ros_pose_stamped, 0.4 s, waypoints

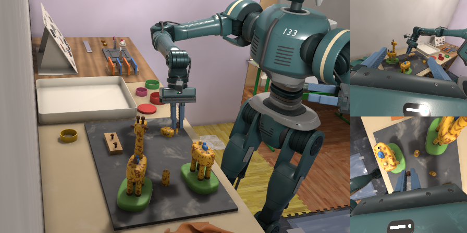R 501 -24 197, 14 31 -94, 92 -40 1, 12. L 300 296 403, 56 -83 -7, -83 -54 -13, 110. Base. Camera 1291 849 845, -59 -66 -46, -78 63 9
right_pose: {position: {x: 0.5009, y: -0.0244, z: 0.1972}, orientation: {x: -0.824, y: -0.539, z: -0.147, w: 0.093}}
right_gripper: {position: 0.0116}
left_pose: {position: {x: 0.2995, y: 0.2961, z: 0.4027}, orientation: {x: 0.622, y: -0.385, z: 0.621, w: 0.282}}
left_gripper: {position: 0.1100}
base: {forward: 0.0000, left: 0.0000, turn_left: 0.000}

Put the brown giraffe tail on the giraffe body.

right_pose: {position: {x: 0.4638, y: 0.0658, z: 0.2238}, orientation: {x: -0.770, y: -0.615, z: -0.137, w: 0.104}}
right_gripper: {position: 0.0000}
left_pose: {position: {x: 0.2994, y: 0.2961, z: 0.4028}, orientation: {x: 0.622, y: -0.385, z: 0.621, w: 0.282}}
base: {forward: -0.0002, left: -0.0001, turn_left: 0.000}
